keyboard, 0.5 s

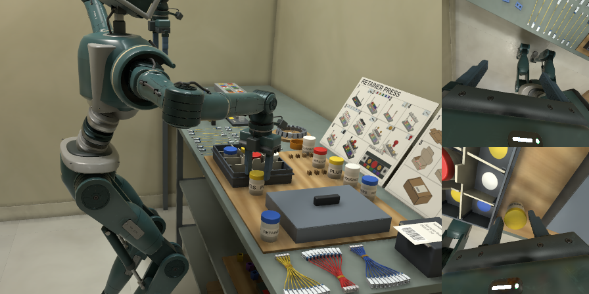R 125 495 1167, 0 100 0, 79 0 -61, 53. L -227 242 1751, 0 100 0, 41 0 -91, 110. Base. Camera 566, 1 34 94, 100 -4 0

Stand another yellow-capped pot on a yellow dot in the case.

R> r10 x13
